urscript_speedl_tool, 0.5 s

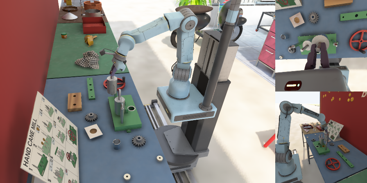R -110 591 1036, -41 90 -14, -35 -1 94, 12. Base. Camera 1650, 3 57 82, 100 -5 0

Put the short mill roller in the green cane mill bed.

speedl(in_tool([-0.070, -0.036, 0.027, 0.06, -0.01, -0.12]), a=5)
rq_move(255)
set_base([0.000, 0.000, 0.000])
